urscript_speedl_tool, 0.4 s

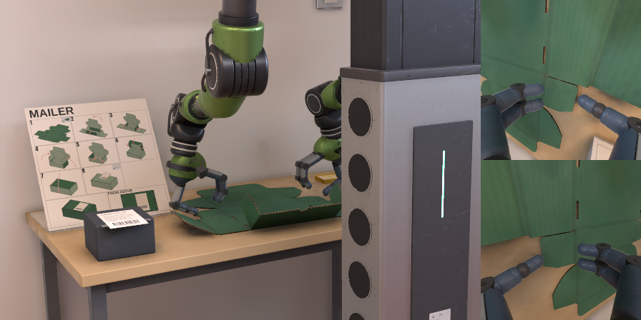R 174 469 1887, -38 90 -19, -81 -43 -40, 45, tips 0 -32 129, 12 30 131, -12 30 131. L -90 471 1760, 38 90 19, -81 43 -40, 45, tips 0 32 129, 12 -31 131, -12 -31 130. Base. Camera 492, -1 20 98, 100 3 0

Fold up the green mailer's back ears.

speedl(in_tool([0.001, -0.002, 0.001, 0.00, 0.00, 0.00]), a=5) # right
rq_move(164) # right
set_thumb([0.000, 0.000, 0.000]) # right
set_index([0.000, 0.000, 0.000]) # right
set_middle([0.000, 0.000, 0.000]) # right
speedl(in_tool([0.002, 0.001, 0.002, 0.00, 0.00, 0.00]), a=5) # left
rq_move(164) # left
set_thumb([0.000, 0.000, 0.000]) # left
set_index([0.000, 0.000, 0.000]) # left
set_middle([0.000, 0.000, 0.000]) # left
set_base([0.000, 0.000, 0.000])
